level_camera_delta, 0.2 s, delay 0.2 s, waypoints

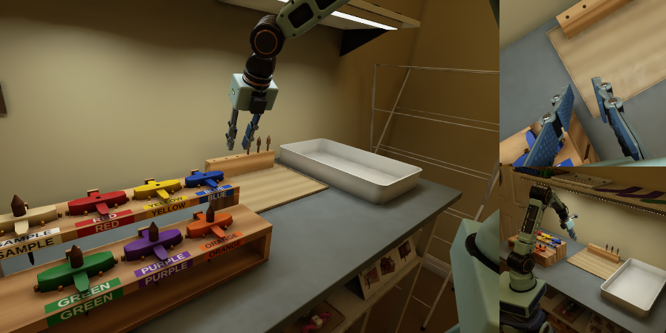R -15 204 715, -18 90 41, 92 1 39, 32. Base. Camera 409, 3 36 93, 100 -7 0

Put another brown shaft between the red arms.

R520500610502493501500 B500500500
